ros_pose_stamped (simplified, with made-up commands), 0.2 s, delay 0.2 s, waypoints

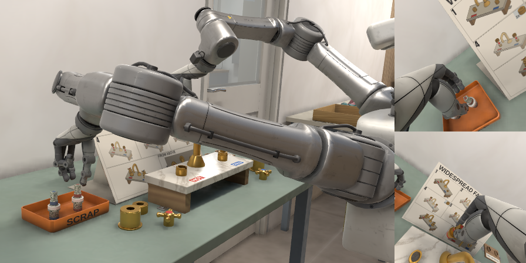R 617 60 229, 5 -1 -100, 100 -5 6, 1, tips 16 38 134, 17 61 136, 7 49 68, -11 46 60. L 697 337 89, 1 0 -100, -100 0 -1, 35, tips 14 -25 134, 25 -76 135, 7 -77 135, -11 -43 71. Base. Camera -112 996 428, 56 -80 -21, -81 -58 5
right_pose: {position: {x: 0.6174, y: 0.0597, z: 0.2295}, orientation: {x: 0.725, y: 0.688, z: 0.017, w: 0.022}}
right_gripper: {position: 0.0007}
right_thumb: {thumb_x: 0.0164, thumb_y: 0.0377, thumb_z: 0.1342}
right_index: {index_x: 0.0173, index_y: 0.0606, index_z: 0.1356}
right_middle: {middle_x: 0.0072, middle_y: 0.0486, middle_z: 0.0678}
right_ring: {ring_x: -0.0107, ring_y: 0.0462, ring_z: 0.0602}
left_pose: {position: {x: 0.6971, y: 0.3369, z: 0.0895}, orientation: {x: -0.707, y: 0.707, z: -0.002, w: 0.002}}
left_gripper: {position: 0.0355}
left_thumb: {thumb_x: 0.0144, thumb_y: -0.0250, thumb_z: 0.1339}
left_index: {index_x: 0.0253, index_y: -0.0765, index_z: 0.1355}
left_middle: {middle_x: 0.0070, middle_y: -0.0770, middle_z: 0.1351}
left_ring: {ring_x: -0.0106, ring_y: -0.0434, ring_z: 0.0714}
base: {forward: 0.0000, left: 0.0000, turn_left: 0.000}

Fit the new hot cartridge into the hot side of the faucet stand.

right_pose: {position: {x: 0.5619, y: 0.1042, z: 0.1876}, orientation: {x: 0.721, y: 0.692, z: 0.017, w: 0.020}}
right_gripper: {position: 0.0000}
right_thumb: {thumb_x: 0.0173, thumb_y: 0.0504, thumb_z: 0.1302}
right_index: {index_x: 0.0192, index_y: 0.0483, index_z: 0.1314}
right_middle: {middle_x: 0.0071, middle_y: 0.0474, middle_z: 0.0690}
right_ring: {ring_x: -0.0106, ring_y: 0.0462, ring_z: 0.0601}
left_pose: {position: {x: 0.6970, y: 0.3363, z: 0.0893}, orientation: {x: -0.707, y: 0.707, z: -0.002, w: 0.002}}
left_gripper: {position: 0.0357}
left_thumb: {thumb_x: 0.0142, thumb_y: -0.0249, thumb_z: 0.1339}
left_index: {index_x: 0.0252, index_y: -0.0763, index_z: 0.1356}
left_middle: {middle_x: 0.0070, middle_y: -0.0762, middle_z: 0.1353}
left_ring: {ring_x: -0.0106, ring_y: -0.0427, ring_z: 0.0714}
base: {forward: 0.0000, left: 0.0001, turn_left: 0.000}
